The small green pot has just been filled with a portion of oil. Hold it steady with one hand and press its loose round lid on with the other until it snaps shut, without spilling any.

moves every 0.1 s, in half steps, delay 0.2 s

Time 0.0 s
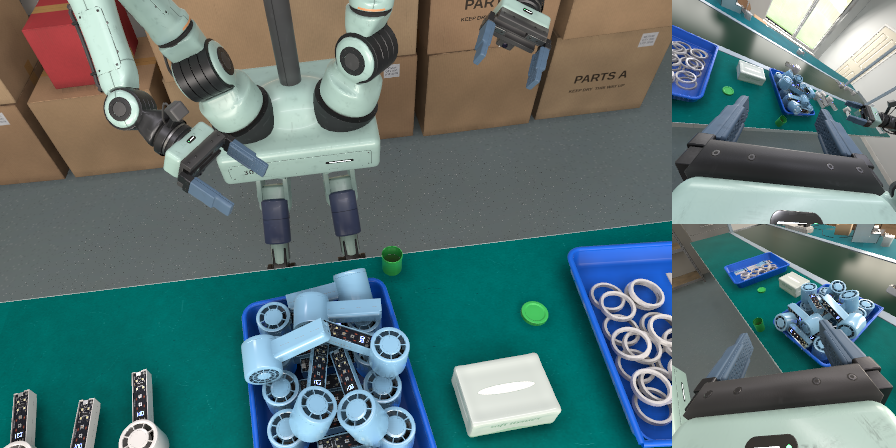C551 R453650397580542458457490410094e390576476 L563633443466528410411459521094e523573500

hold
R509508501 L502510485504500498500
R520518502501500498496 L505526464511500493495
R537534504 L508546435522500487500
R554546504502498497497 L513562412529500482500
R566556507 L515574397535500481500
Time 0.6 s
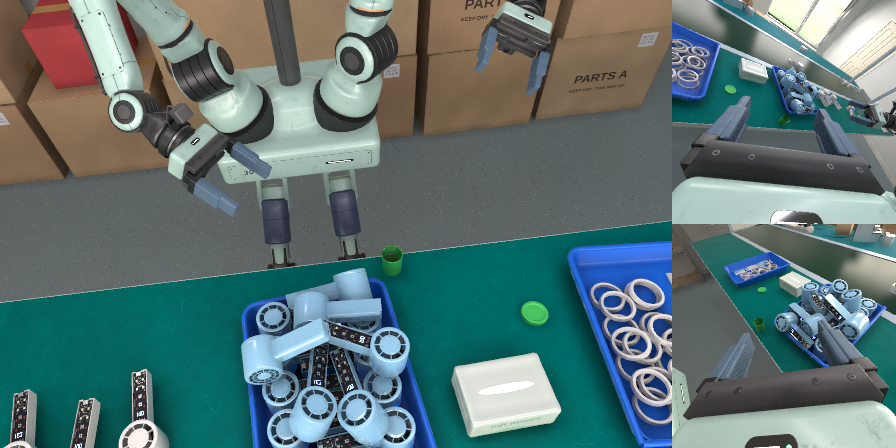C551 R455652397580542458457491410090e391576474 L564636439467532411410461519089e523573499

R570562507504498498497 L519578390536500479494
R573566511504498498500 L520580388537500478500
R572568512503498495497 L520578388537500478500
R571568514 L519578390537498478500
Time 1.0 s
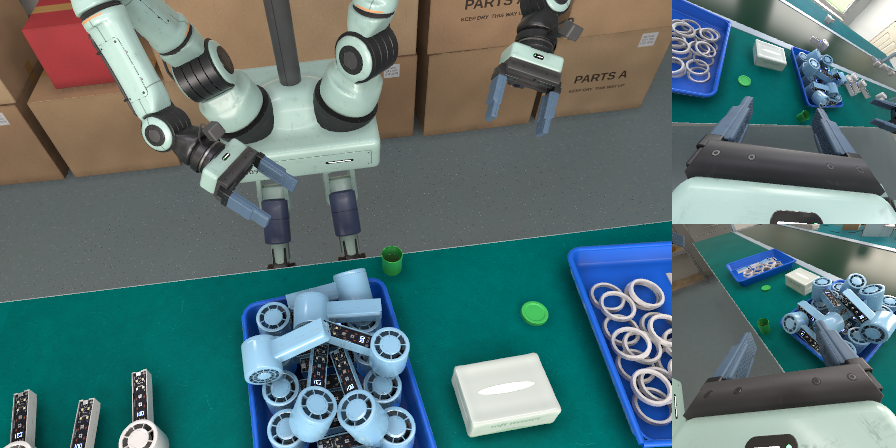C551 R467662398582541459458493409084e393578462 L566649421471553420406468513083e527574495

R569568518502500497497 L519578390538498479494
R566568523504500498500 L520578393537498478500
R564570526504498498497 L521578391537500478497
R562572521502498497500 L520582393535500477500
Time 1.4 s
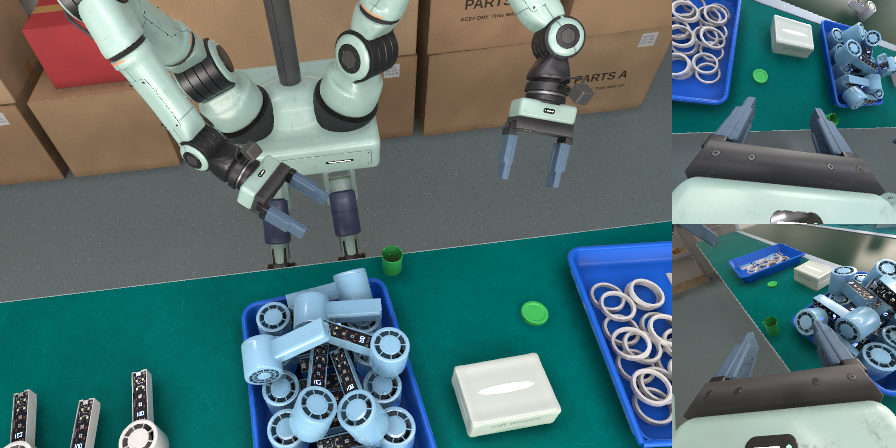C551 R480674401583540461459496409078e400584445 L569663401480574435402479507077e536577485

R562574509502498497500 L517586396534500478497
R560572496502498497500 L516592407531498479500
R555566491502498497497 L514598418530498481500
R544554489 L510592436525500485500
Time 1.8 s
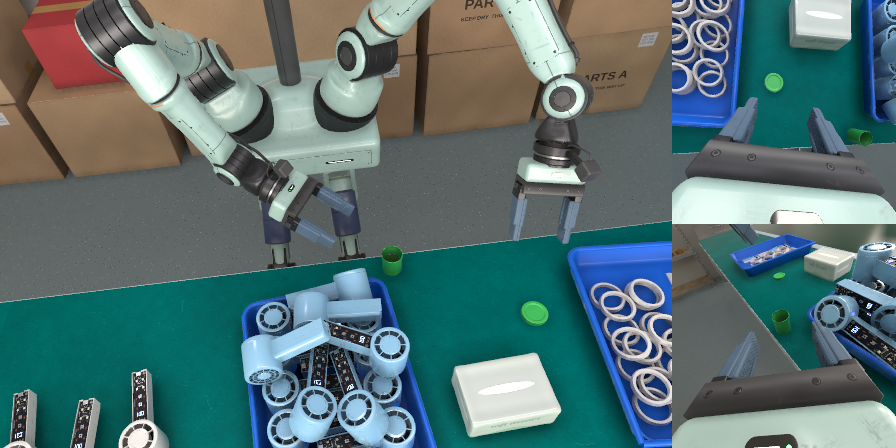C551 R491687404584539463460498408075e411594429 L572678382490588453400491504071e545587468

R532540489501500498500 L507576457518500490500
R520524493 L504550477510500492500
hold
R503504499 L501508498
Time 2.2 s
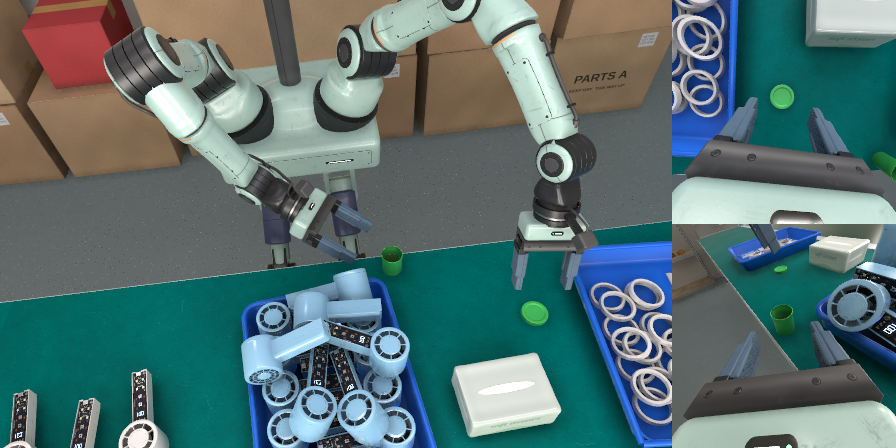C551 R499697401585538463461500408072e420605420 L574694371498594466400499503071e546599450

hold
hold
R503502499500500500493 L500504500500500500496
R515512495 L500514496
R529524490500500500490 L501526491500500500493
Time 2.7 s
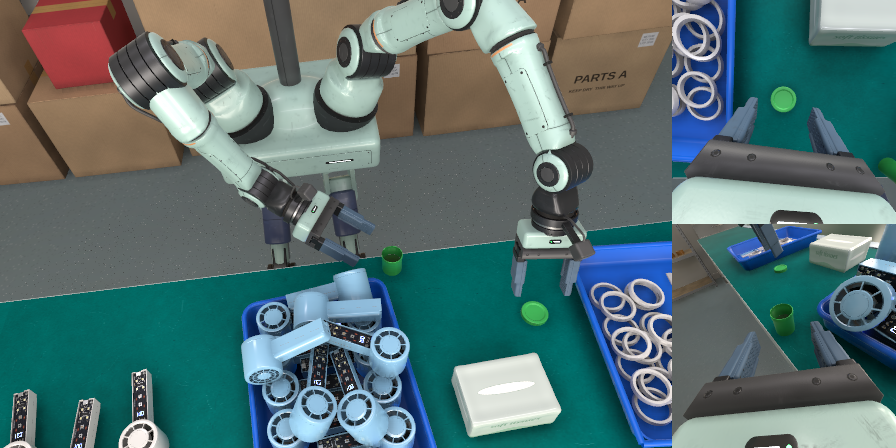C551 R500698401585537463461500408072e421606419 L574695371499594467400500503071e546600447

R541532485 L501538487
R546530481500500500496 L500544484
R545524480 L499544486
R541518482500500500496 L498538487500500500496
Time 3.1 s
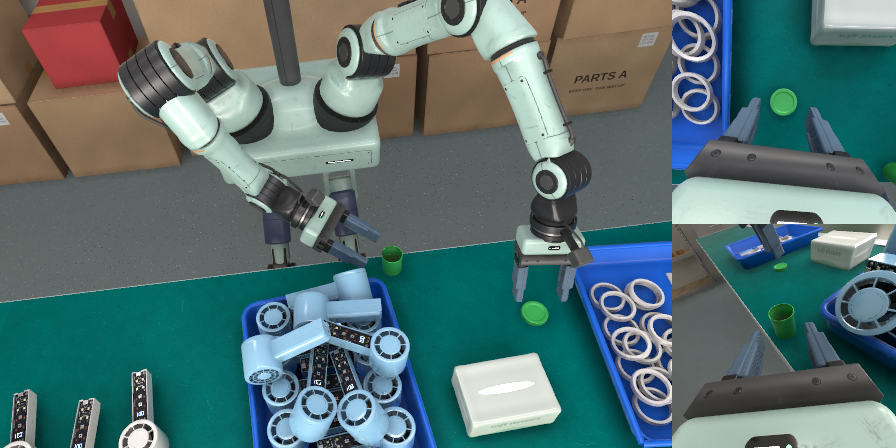C551 R504701400585537463461500408058e425610417 L574699369499594467400500503064e546603445

R534516485 L499530490
R528512489 L501524491
R517508494 L500514496
hold
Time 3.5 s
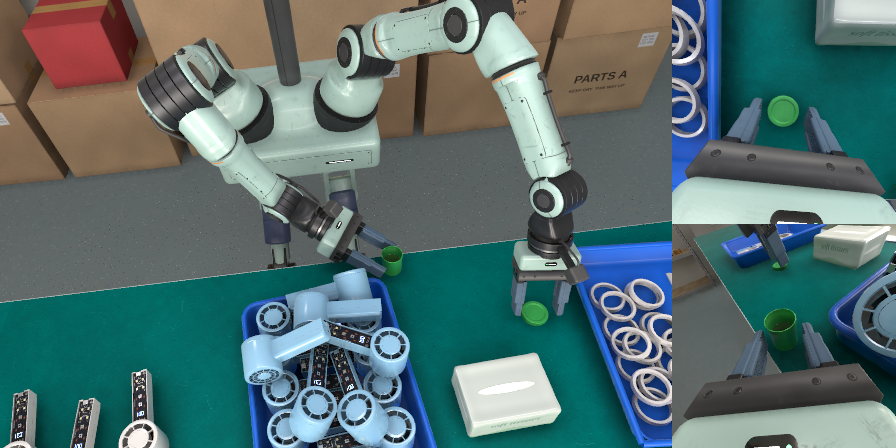C551 R512705396585537463461500408050e431615415 L574706367499594467400500503060e547608441

L500502500
hold
R501500498500500500484 L500500500500500500477
hold
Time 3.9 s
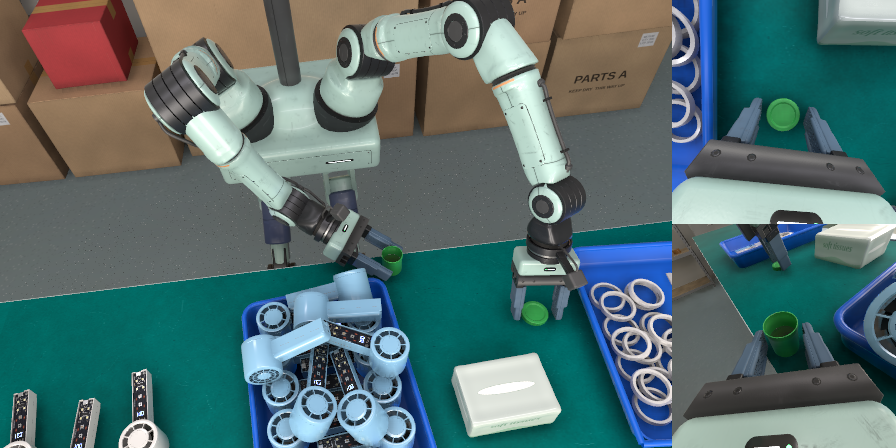C551 R514706396585537463461500408050e432616415 L574708366499594467400500503060e547609441

hold
L500500500
hold
R500500500500500500493
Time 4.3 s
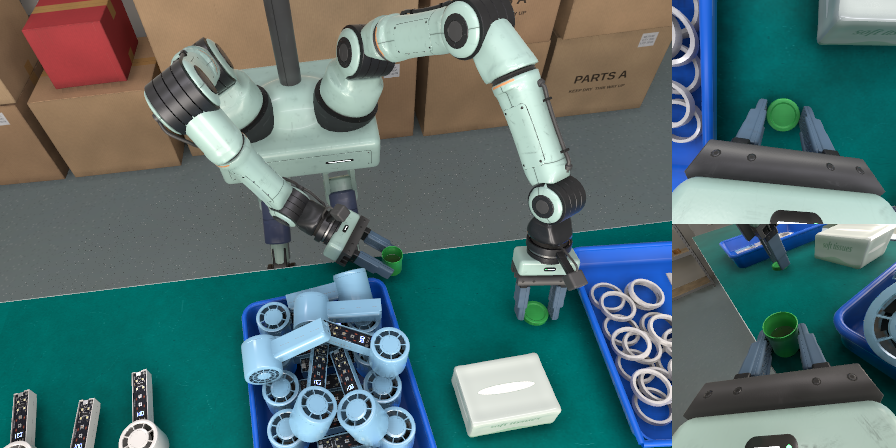C551 R514706395585537463461500408039e432616415 L574708366499594467400500503047e547609441

R500500500500500500504
hold
hold
hold
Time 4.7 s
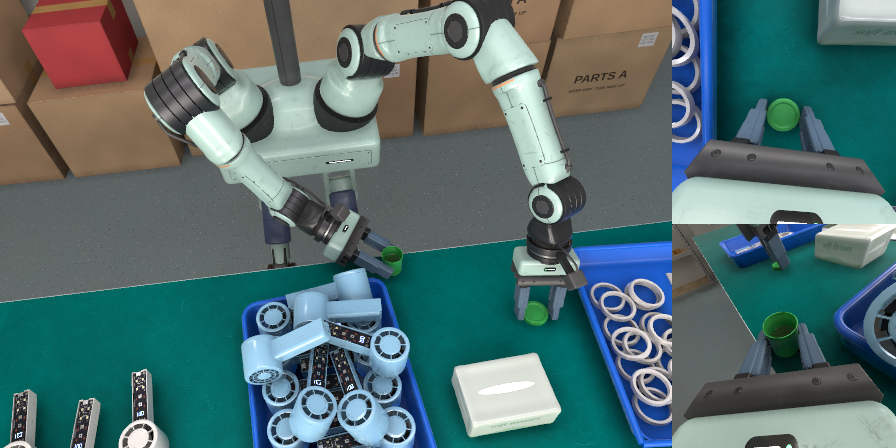C551 R514706395585537463461500408038e432616415 L574708366499594467400500503047e547609441

hold
L489478503500502500500
L476452505500504500500
L457426509500508500500
L440418515502512501500
L417430523502516501500
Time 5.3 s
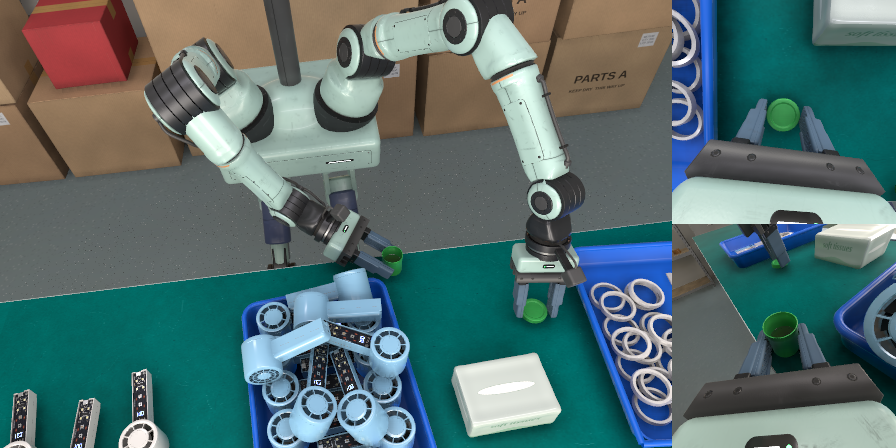C551 R514706395585537464461500408038e432616415 L572705367499594467400500504047e546607442

L399450526502518501500
L385474529500518500500
L380490529499516502500
L379500531500516500500
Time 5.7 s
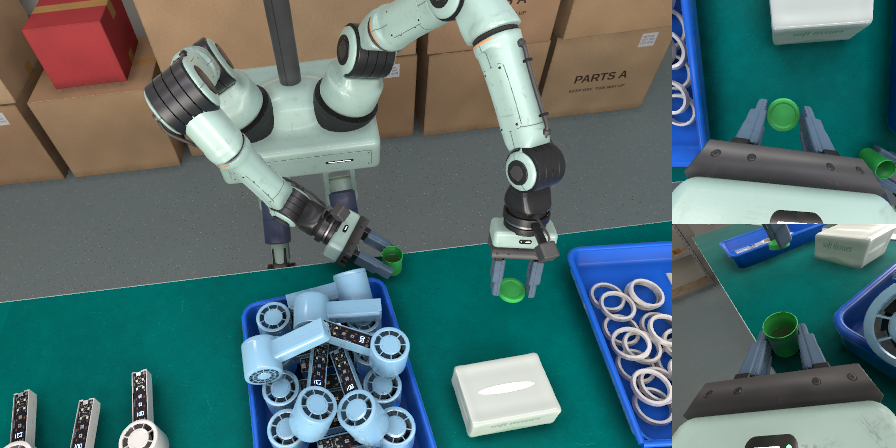C551 R514706395585537463461500408038e432616415 L559692370496594467401500513047e540595448

L381502532502516501500
L379500531502516501500e474476517
L381500532502516501500
L385500529500516500500
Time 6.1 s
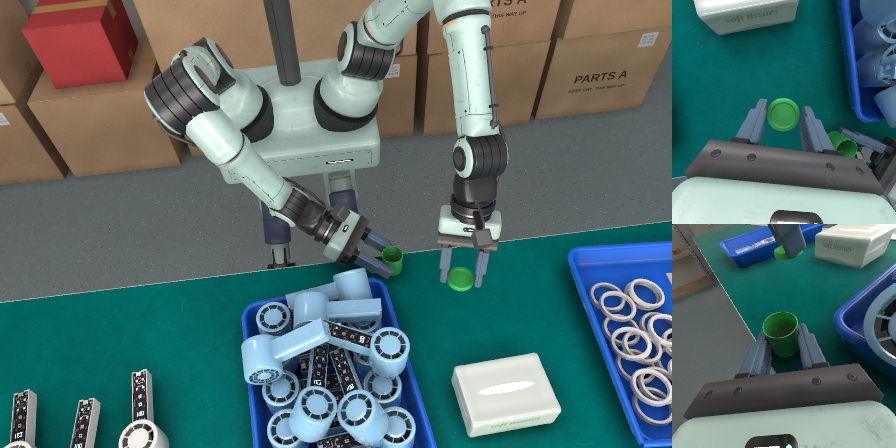C551 R514706395585537463461500408038e432616415 L537691376493594468403500523047e534589453

L390502528500516500500e453480505
L410502523499514502500e451482501
L431500517499510502500
L462500510
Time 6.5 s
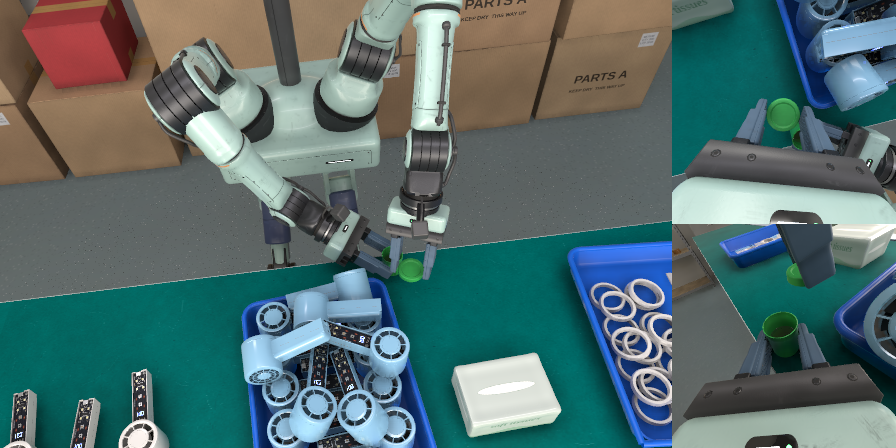C551 R514706395585537463461500408038e432616415 L517691381490594469405500532047e528585455

hold
hold
hold
L506502517
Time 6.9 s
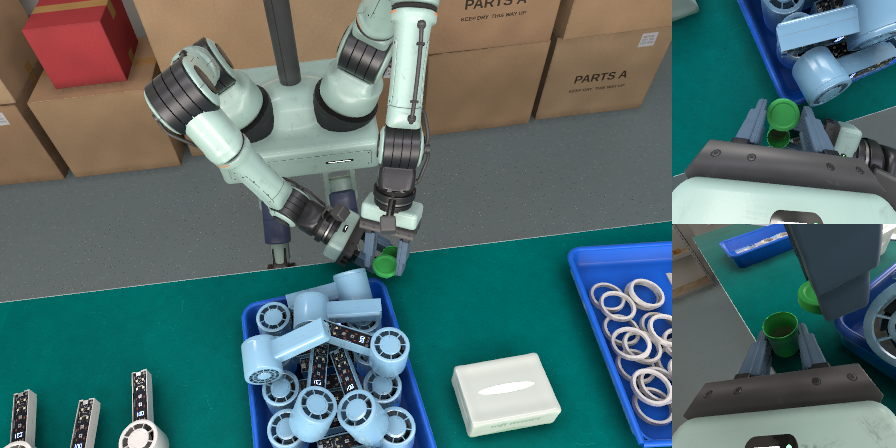C551 R514706395585537463461500408038e432616415 L508691384488594469407500537047e523583455

L513504533e502490520
L518506548e502486527
L518508548e502488527
L513512540
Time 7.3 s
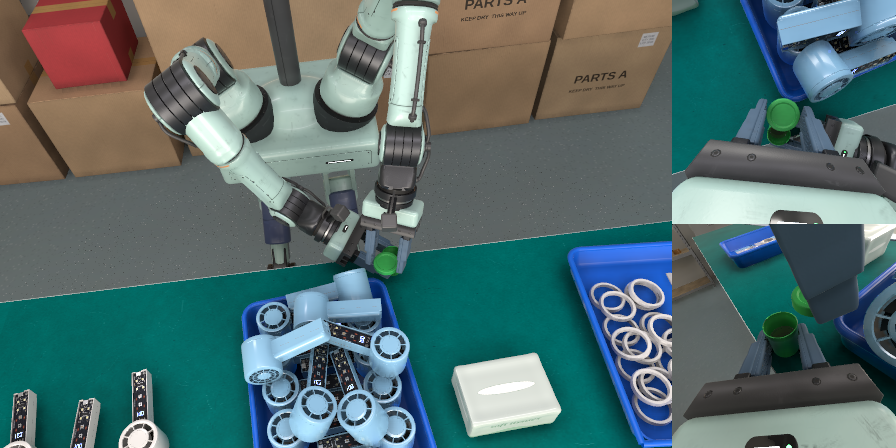C551 R514706395585537464461500408038e432616415 L509692386488594469407500536047e523583456

L510518529
L505520515
L503518507
L502518501
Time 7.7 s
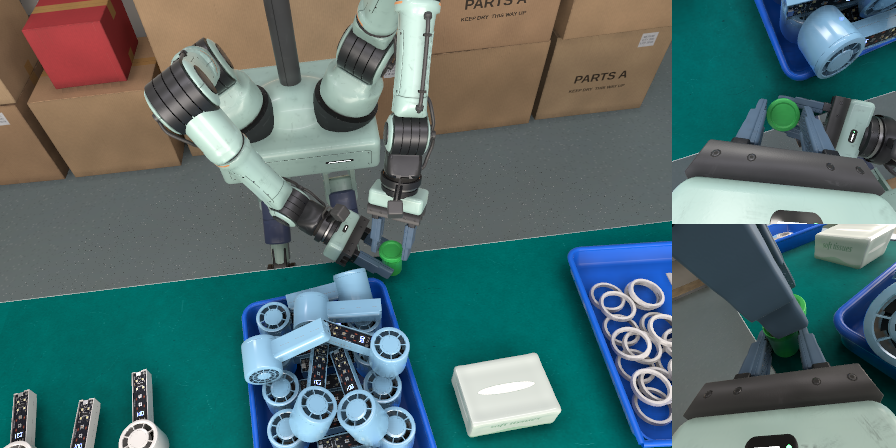C551 R514706395585537463461500408038e432616415 L511694394487594469407500536047e524581460

L500514500
L500510500
hold
L500502500
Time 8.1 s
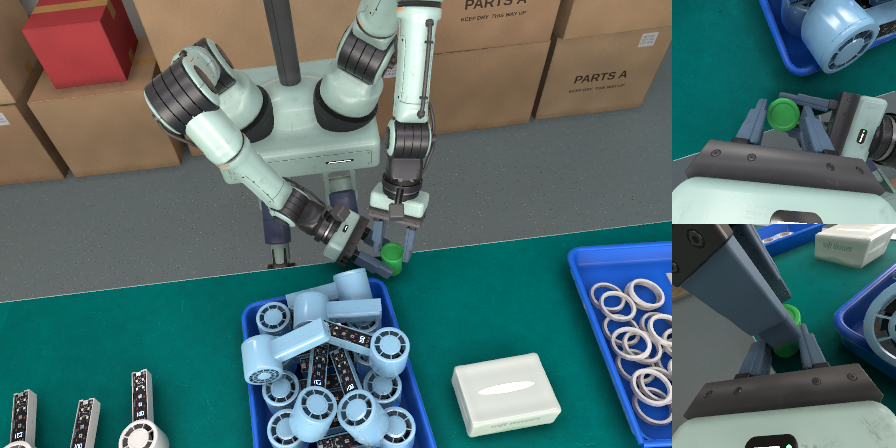C551 R514706395585537463461500408038e432616415 L512697394488594469407500536047e524582458

hold
hold
L500506500
L499512502503500499500
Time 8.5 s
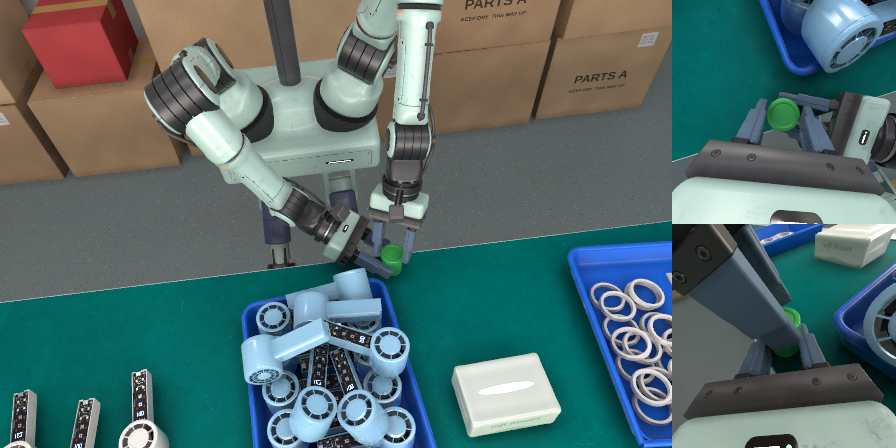C551 R514706395585537463461500408038e432616415 L512698395487594469407500536047e524582458

L499516502
L501520503
L501520503
L501520503
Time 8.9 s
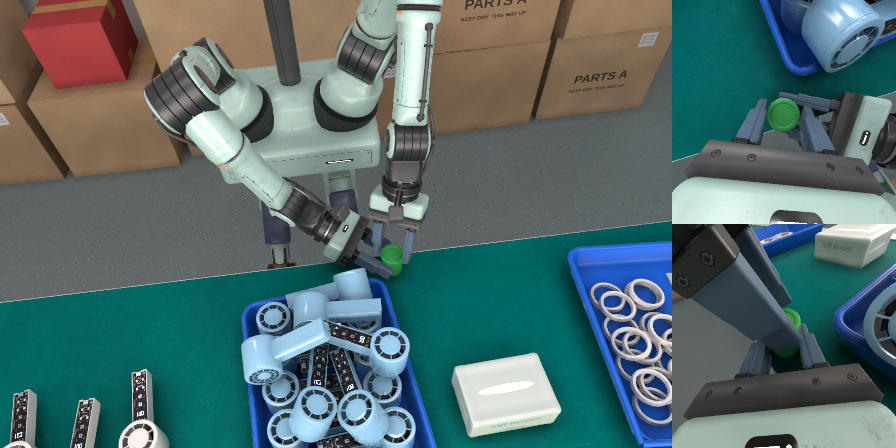C551 R514706395585537463461500408038e432616415 L512698395488594469407500537047e524582457

hold
hold
hold
L501508503
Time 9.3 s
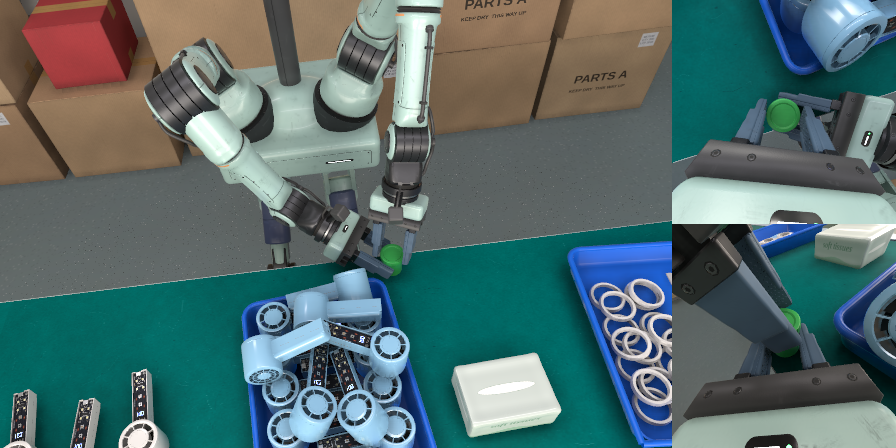C551 R514706395585537464461500408038e432616415 L511699395488594469407500537047e524583457

L500502500
L500498500500500500500
L500496500
hold
L501496498
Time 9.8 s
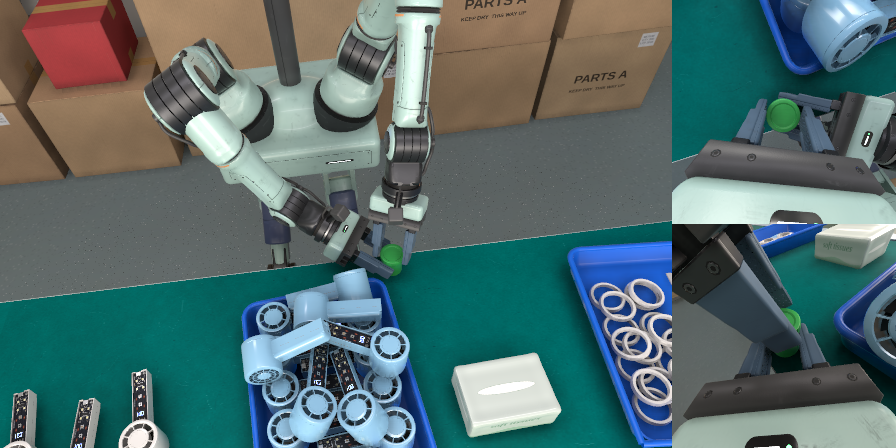C551 R514706395585537464461500408038e432616415 L511699395488594469407500537047e524583457

hold
hold
L500498500500500500510
L500500500
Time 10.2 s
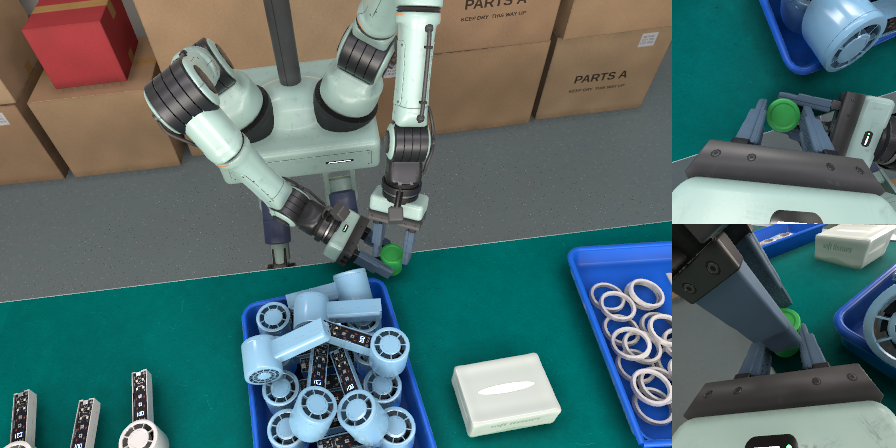C551 R514706395585537463461500408038e432616415 L512698395488594469407500537047e524583457

hold
R500500500500500500518 L502496501
L503480507
R496498502500500500518 L506460513500500500509
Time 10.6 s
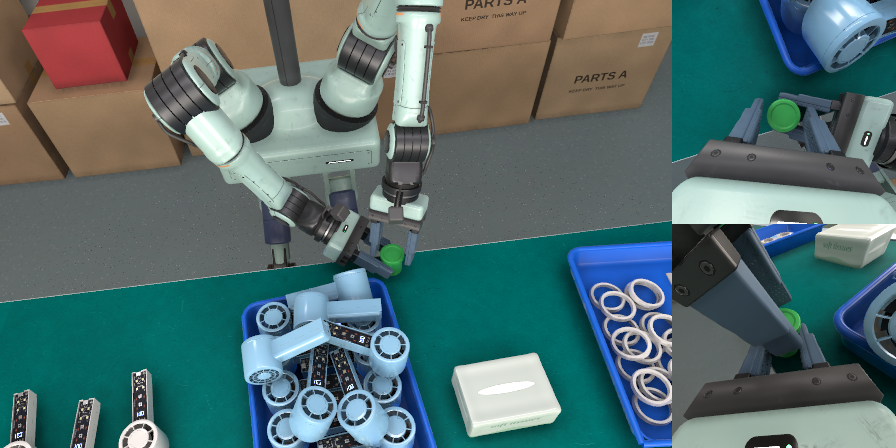C551 R514706395585537464461500408038e432616415 L512698394488594469407500537057e524583457

R482492508 L512438519
R463484515500500500507 L522422522500500500510
R442468524 L531416518
R432454529500500500510 L537422515500500500504
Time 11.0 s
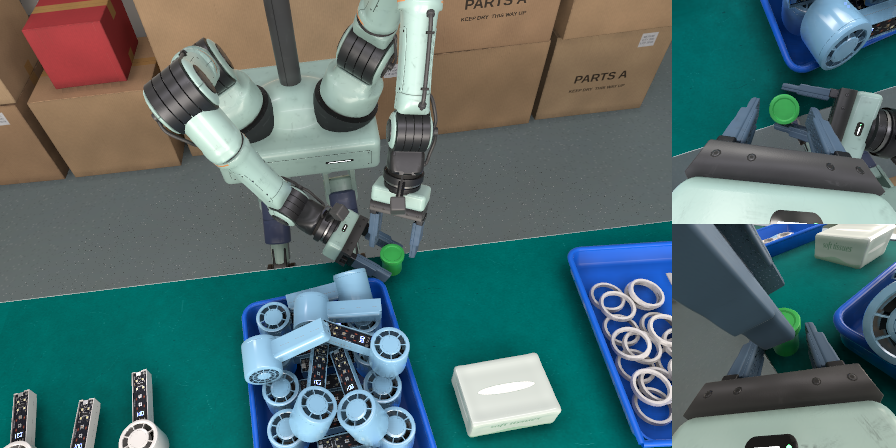C551 R513705396585537464461500408058e431615415 L513692396488594469407500537066e525580463

R433442527 L533438511
R441436525500500500505 L525454505
R454444519 L512474503
R467456513
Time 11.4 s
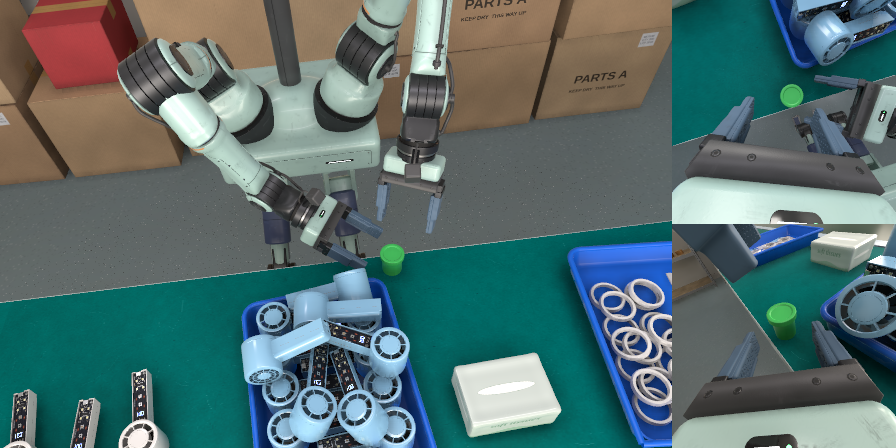C551 R502698401585537463461500408075e423607419 L519678399488594469407500537080e534578477

R484476507
R493490503 L501500498
hold
R500500500
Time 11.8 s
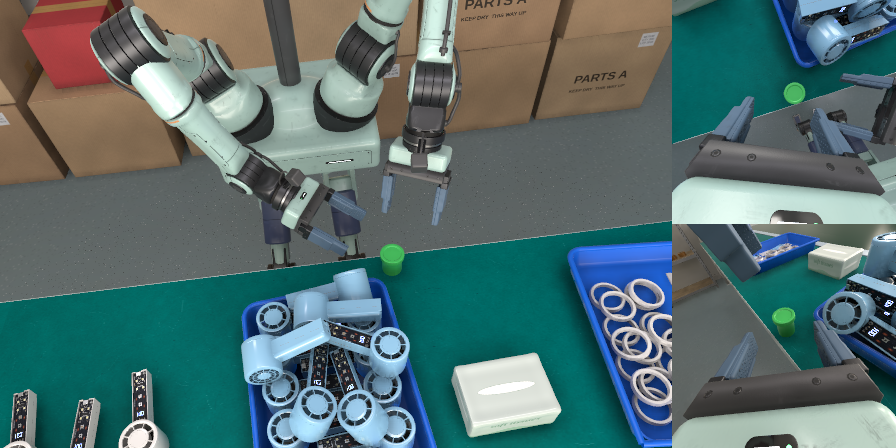C551 R495690403585538463460500408080e416599425 L520675400488594469407500537080e536578480

hold
hold
hold
hold
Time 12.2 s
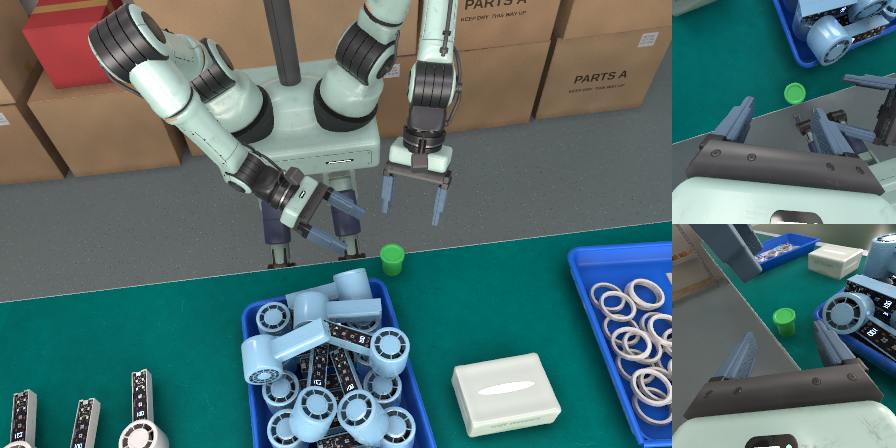C551 R495689403585538463461500408080e415598425 L520675399488594469407500537080e536578480

hold
hold
hold
hold
